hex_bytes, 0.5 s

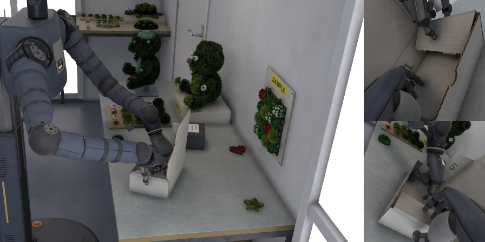R -47 966 1462, 6 99 15, 32 -16 93, 26, tips 15 18 124, 15 75 125, 6 44 74, -10 41 66, -22 40 59. L -16 1022 1609, 0 100 0, -64 0 77, 49, tips 15 -3 124, 14 -89 125, 6 -44 72, -10 -40 65, -21 -40 58. Base. Camera 1038, 3 45 89, 100 -7 0

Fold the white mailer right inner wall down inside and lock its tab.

7F97F08A7ACC7FA804D6E80183F7F380C79E7F28007FA7E08027F97E48077FE7F1800800800800800800829800800800800800800800800800800800800800800800800800800
